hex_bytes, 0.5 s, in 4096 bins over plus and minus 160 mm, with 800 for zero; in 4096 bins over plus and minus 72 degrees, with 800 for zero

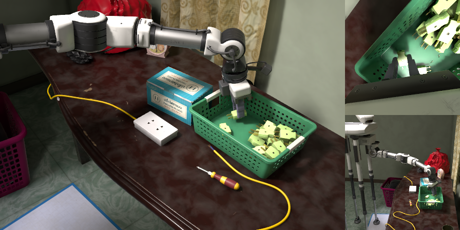R 192 656 843, 19 98 4, 20 0 -98, 25. Camera 697, 0 62 78, 100 0 0

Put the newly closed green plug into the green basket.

7E97FE86B800800800A98
